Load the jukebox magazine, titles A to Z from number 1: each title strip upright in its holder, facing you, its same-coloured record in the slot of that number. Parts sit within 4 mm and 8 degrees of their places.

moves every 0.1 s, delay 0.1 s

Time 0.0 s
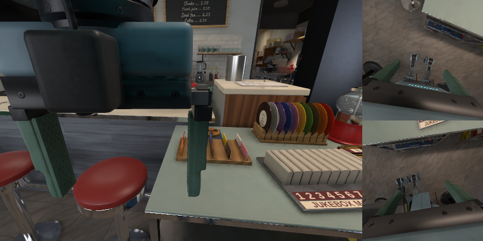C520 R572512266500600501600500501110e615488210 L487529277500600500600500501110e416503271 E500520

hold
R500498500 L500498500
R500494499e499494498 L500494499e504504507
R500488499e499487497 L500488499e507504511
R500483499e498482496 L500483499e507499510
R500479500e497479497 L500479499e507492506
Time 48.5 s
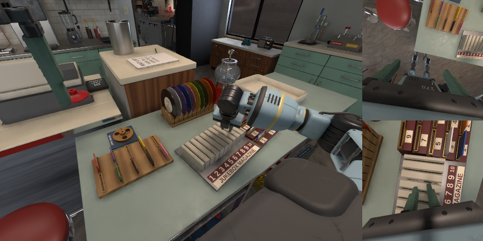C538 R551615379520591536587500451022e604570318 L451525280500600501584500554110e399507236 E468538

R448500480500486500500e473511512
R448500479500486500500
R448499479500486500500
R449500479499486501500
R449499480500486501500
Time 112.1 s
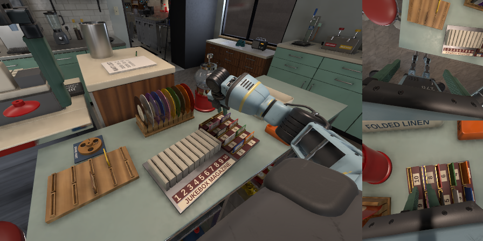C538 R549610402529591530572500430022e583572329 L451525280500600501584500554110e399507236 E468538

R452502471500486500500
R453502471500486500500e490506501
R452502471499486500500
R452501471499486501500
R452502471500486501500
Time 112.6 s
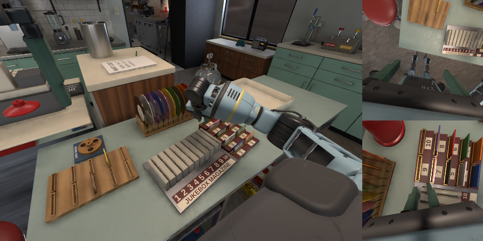C538 R523611387520591536588500452022e578576329 L451525280500600501584500554110e399507236 E468538

R453502471500486500500
R452501471500486500500e475505502
R452501471500486500500e474503502
R453501471499486500500
R453502471499486500500
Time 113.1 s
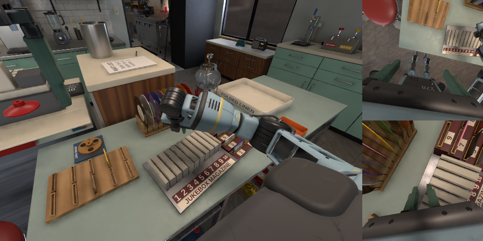C538 R499612372511591540597500474022e566580330 L451525280500600501584500554110e399507236 E468538

R452501471500486501500
R452502470500486501500
R452502470500486500500e467501497
R452501471500486500500e466498496
R452501471500486500500e465499494
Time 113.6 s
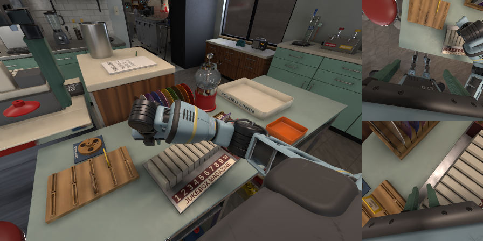C538 R473613356500591541600500500022e548582328 L451526280500600501584500554110e399507236 E468538

R452502470500485500500e464500492
R453502470500485500500e464499490
R453500471500486501500e464497488
R452501470499486501500e464496486
R452502469499486500500e464496485
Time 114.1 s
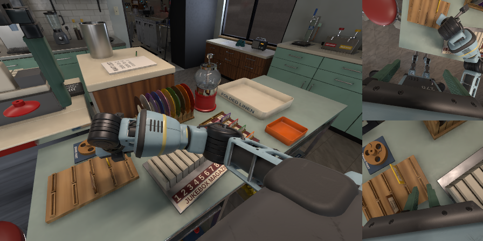C538 R445614339488591539596500529022e528581324 L451526280500600501584500554110e399507236 E468538

R453502470500486500500e464495483
R457505472500487501500e468496482
R462508476500489501500
R475512484500493501500
R488512492500496500500
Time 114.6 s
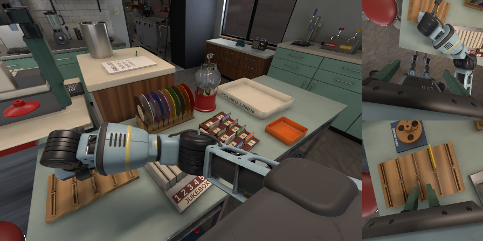C538 R422617324480591535586500551022e510579314 L451525280500600501584500554110e399507236 E468538

R497508498
hold
hold
R500500500
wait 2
R500505501
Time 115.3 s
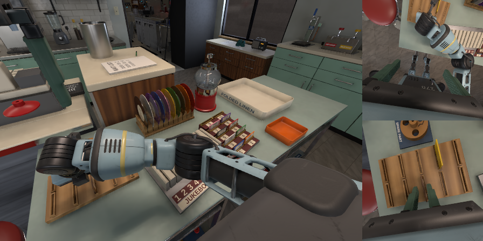C538 R420620323479591535585500552022e508580312 L451525280500600501584500554110e399507236 E468538

R500510501
R500516501500499500500
R500518501
R500517500
R500512500
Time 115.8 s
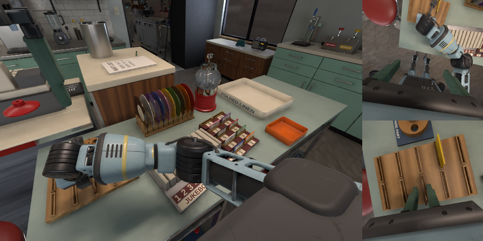C538 R420626323479591534585500553022e508583311 L451525280500600501584500554110e399507236 E468538

R500506500
hold
R500500500
R500500500500500500478
hold
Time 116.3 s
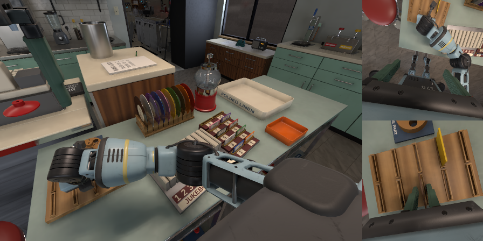C538 R420629323479591534585500553022e508584310 L451525280500600501584500554110e399507236 E468538

hold
hold
hold
hold
R500492500
R501483501500501500500
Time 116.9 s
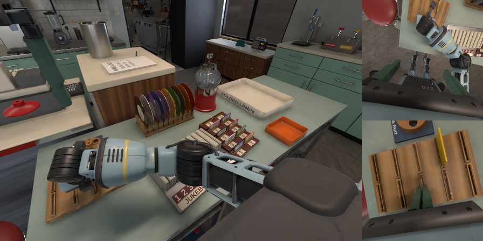C538 R420629323479592534585500553003e508584310 L451525280500600501584500554110e399507236 E468538

R508473506500503500500e504488510
R517470513500506500500e511488515
R530477523501511501500e521494519
R542489530501515500500e530501520
R547494534501517500500
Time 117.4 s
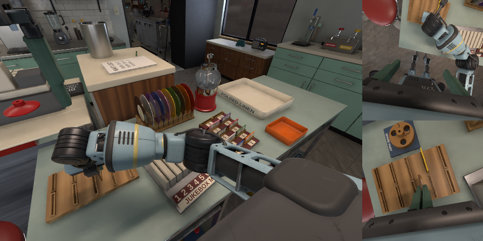C538 R430616330482591538591500542003e513580316 L451525280500600501584500554110e399507236 E468538

R547494535501517500500
R547494534501517500500
R546493533501517500500
R547494534501518499500e531497512
R547494534501518499500e531495511
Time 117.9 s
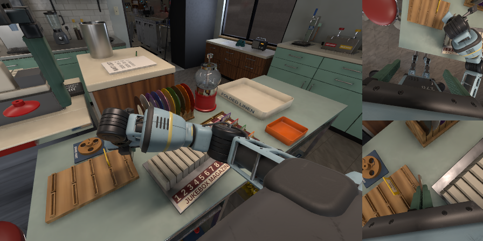C538 R453613347493590543599501515003e532582325 L451525280500600501584500554110e399507236 E468538

R547493534501517500500e531496509
R547494533501517500500e530497507
R547494533501517499500e528496507
R547493533501517499500e527494506
R547493533501517499500e526494504
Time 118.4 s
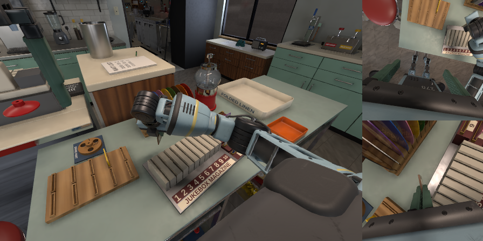C538 R481609367509590544598500479003e548579329 L451525280500600501584500554110e399507236 E468538

R546493533502517500500e524493503
R547495532501517499500e523493503
R547494532501517499500
R547493533501517499500
R547493533501517499500
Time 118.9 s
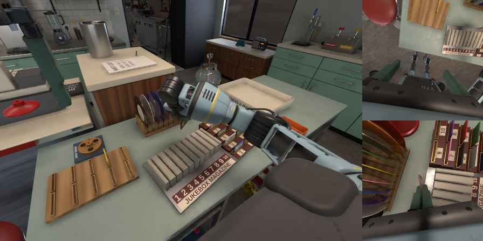C538 R507606385524589540586500449003e561576331 L451525280500600501584500554110e399507236 E468538

R547494532501517499500
R546497531502517499500
R539509526501514499500e508494500
R530520521501511499500
R517522512501506500500
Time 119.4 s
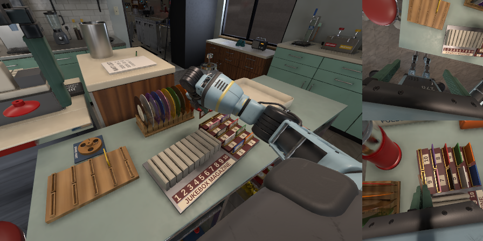C538 R530607401536588532567499426003e567572332 L451525280500600501584500554110e399507236 E468538

R506519504
R501510500
R500504499500500500500
hold
hold
hold
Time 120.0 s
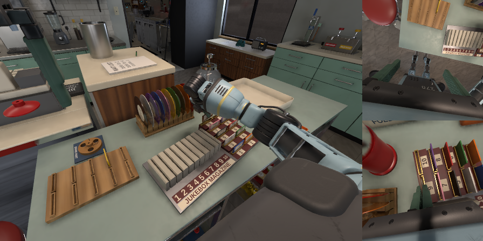C538 R533613403537588531564500424003e568574331 L451526280500600501584500554110e399507236 E468538

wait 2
R500504501
R501508501
R502510501
R501508500
R499505499
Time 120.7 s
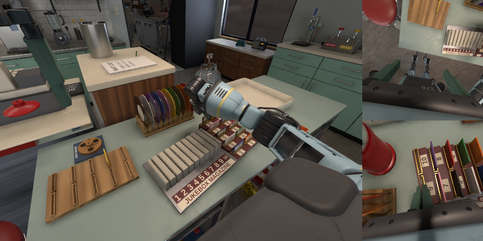C538 R534616403537588531564500423003e567575331 L451526280500600501584500554110e399507236 E468538

R497502498
R498502499498501502500
R500504500496501505500
R501504501496500505500
R501504501497500503500
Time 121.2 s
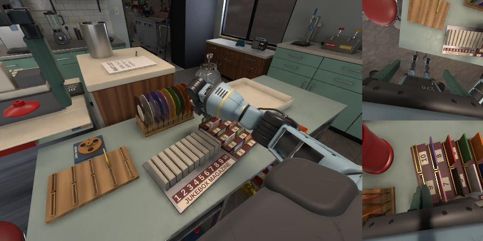C538 R533618403533590528564500423003e567576331 L451526280500600501584500554110e399507236 E468538

hold
hold
hold
R500501500500500500519
hold
hold
